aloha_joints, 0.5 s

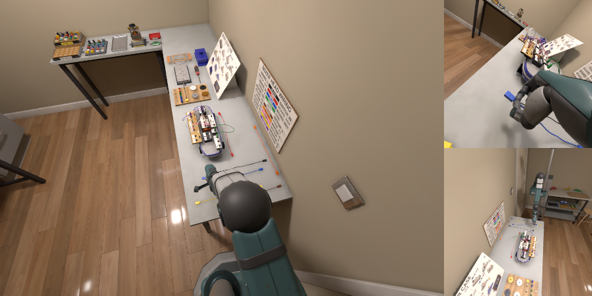R joints -100 64 94 -16 15, -73 597 73, -16 0 -99, 3 100 0, 0, tips 17 39 107, 19 51 109, 7 45 63. Torso joints 813. Base. Head 82 58. Camera -51 242 930, 7 52 -85, 99 -14 0
[-1.752, 1.121, 1.633, -0.276, 0.261, 0.00, 0.017, 0.039, 0.107, 0.019, 0.051, 0.109, 0.007, 0.045, 0.063, 0.813, 0.000, 0.000, 0.000, 1.432, 1.014]

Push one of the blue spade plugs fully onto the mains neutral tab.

[-1.723, 0.901, 1.748, -0.168, 0.262, 0.00, 0.020, 0.054, 0.097, 0.022, 0.037, 0.098, 0.007, 0.045, 0.062, 0.813, 0.000, 0.000, 0.000, 1.431, 1.014]
